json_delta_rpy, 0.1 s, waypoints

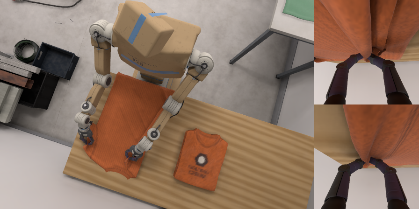R 675 -257 16, 69 9 -72, -6 100 6, 1, tips 0 -6 146, 0 11 146. L 676 44 28, 61 -32 -72, 40 91 -7, 2, tips 0 6 146, 0 -13 147. Base. Camera 396 142 1216, -10 -3 -99, -31 95 0

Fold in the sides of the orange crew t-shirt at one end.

{"right": {"position": {"x": -1.3, "y": 1.3, "z": -5.0}, "rotation": {"roll": -0.4, "pitch": 1.2, "yaw": -0.2}, "thumb": {"thumb_x": 0.0, "thumb_y": 22.0, "thumb_z": -13.1}, "index": {"index_x": 0.0, "index_y": -31.5, "index_z": -18.0}}, "left": {"position": {"x": 0.2, "y": 0.5, "z": 0.2}, "rotation": {"roll": -0.2, "pitch": -0.1, "yaw": 0.3}, "grip": 0.00, "thumb": {"thumb_x": 0.0, "thumb_y": -11.0, "thumb_z": -5.1}, "index": {"index_x": 0.0, "index_y": 16.7, "index_z": -6.7}}, "base": {"forward": 0.4, "left": 0.0, "turn_left": 0.0}}
